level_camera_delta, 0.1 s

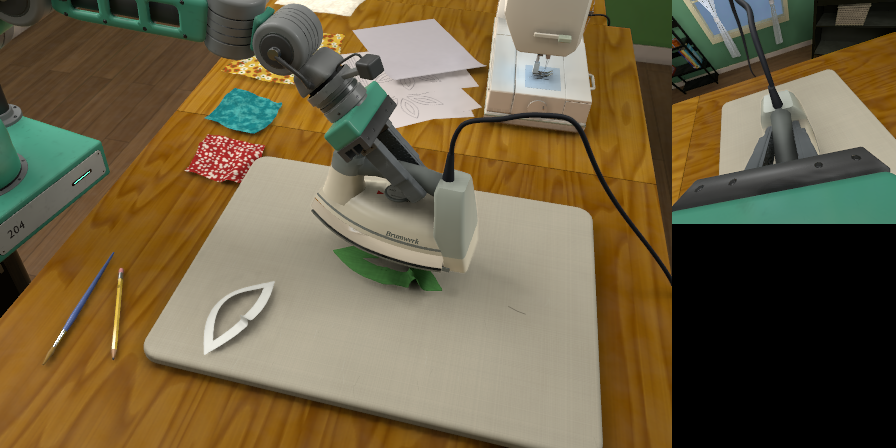R 116 551 693, 67 68 -28, -38 0 -93, 29. Camera 730, 0 67 74, 100 0 0

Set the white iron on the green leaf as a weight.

R502515470500503499471
